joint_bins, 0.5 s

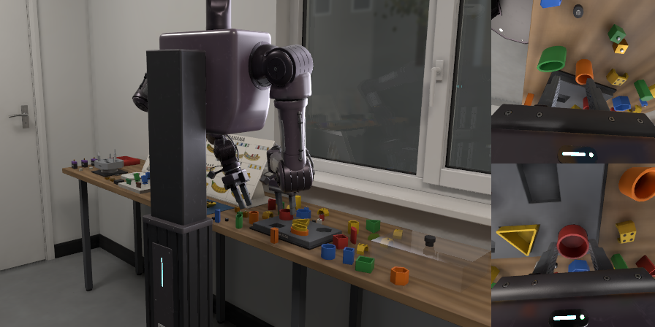R joints 8 1 -46 86 18 -84 34, 433 24 58, 18 -1 -98, 10 99 0, 50. L joints 45 62 -88 114 -39 -18 46, 341 142 76, 10 -40 -91, 97 23 0, 41. Torso joints 826. Base. Camera -961 -956 556, 75 63 -19, 65 -76 1

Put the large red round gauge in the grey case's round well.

127 126 130 119 127 137 127 151 128 128 128 128 128 128 128 96 128 128 128 128
